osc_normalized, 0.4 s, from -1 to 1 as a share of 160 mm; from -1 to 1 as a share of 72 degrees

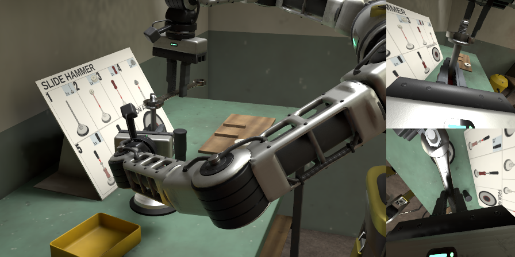R 473 -103 237, 7 1 -100, 96 -28 7, 19. L 501 -24 168, 8 -100 -1, -100 -8 0, 12. Base. Camera 176 963 546, 22 -91 -34, -97 -24 -1

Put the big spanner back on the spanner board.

[-0.015, -0.080, 0.013, 0.000, -0.002, -0.009, 0.83, 0.000, 0.000, 0.000, 0.000, 0.000, 0.000, 0.99, 0.000, 0.000, 0.000]
